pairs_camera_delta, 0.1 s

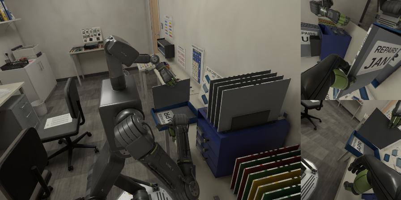R 130 218 1031, 10 85 51, -15 -50 86, 32, tips 15 23 124, 21 70 126, 4 71 125, -13 71 122, -27 73 109. L 158 -109 1290, 59 49 64, -21 -68 71, 0, tips 15 -38 124, 20 -53 125, 4 -52 124, -12 -50 120, -27 -51 110. Base. Camera 834, -10 -86 -50

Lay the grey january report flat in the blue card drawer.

R: position x=+0 y=+0 z=+0 grip=-1 middle middle_x=+0 middle_y=+0 middle_z=+0 little little_x=+0 little_y=+0 little_z=+0 | L: position x=+5 y=+11 z=+11 rotation rx=+1.8 ry=-1.1 rz=+1.5 thumb thumb_x=-2 thumb_y=-15 thumb_z=-6 index index_x=+1 index_y=+9 index_z=-4 middle middle_x=+0 middle_y=+3 middle_z=-2 ring ring_x=+0 ring_y=+1 ring_z=+0 little little_x=+0 little_y=+0 little_z=+0 | base forward=+0 left=+0 turn_left=+0.0
